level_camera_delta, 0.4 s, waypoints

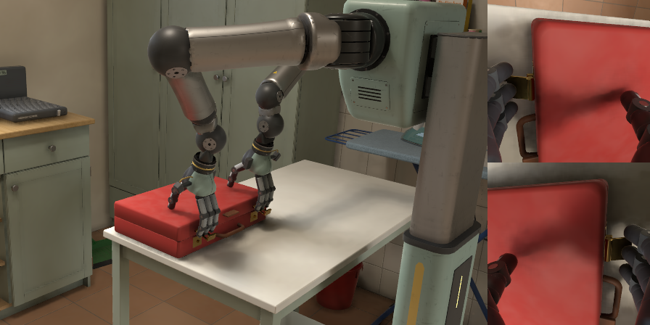R 41 566 1597, -23 96 18, 76 29 -59, 109, tips 0 -64 145, 23 62 146, 0 63 147, -23 63 147. L -113 568 1398, -22 96 16, -76 -28 59, 110, tips 0 65 145, 23 -63 146, 0 -63 146, -23 -63 146. Base. Camera 662, 2 28 96, 100 -6 0

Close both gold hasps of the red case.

R502506499503500504501t500500500i500501501m500500500r500500500 L501505500503500504501t500500500i500500500m500500500r500500501 B500500500
